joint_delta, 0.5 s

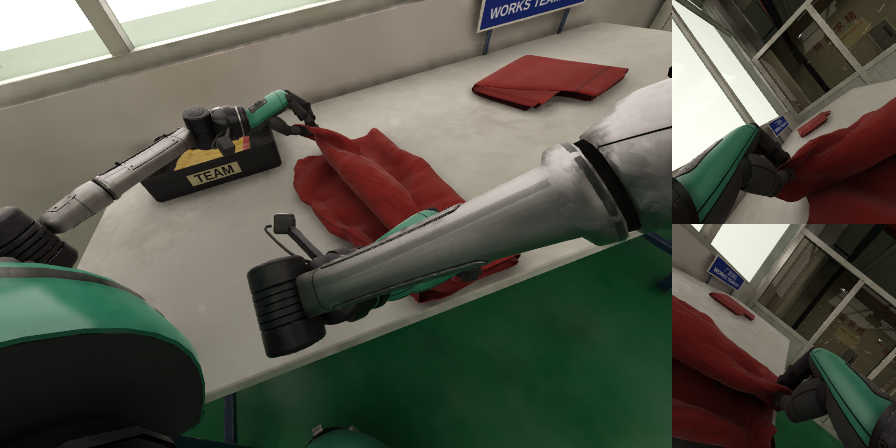R joints 136 -20 -112 107 -105 115 -31, 420 76 866, 48 -28 -83, 71 -43 56, 0, tips 16 38 124, 22 53 126, 3 52 126, -13 47 122, -28 49 109. L joints 23 78 -7 85 156 -38 -80, 621 429 894, 58 -39 -71, -60 38 -70, 0, tips 16 -38 124, 21 -52 126, 3 -50 125, -12 -47 122, -28 -49 110. Torso joints 130. Base. Head 33 33. Camera 197 49 1162, 52 46 -72, 52 -84 -15

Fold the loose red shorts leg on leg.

R452529526504481501492500t504533483i497477489m501488493r500500500l500500500 L463532510511435504565500t504465482i497523489m501509495r500499500l500500500 B500500500 E500500
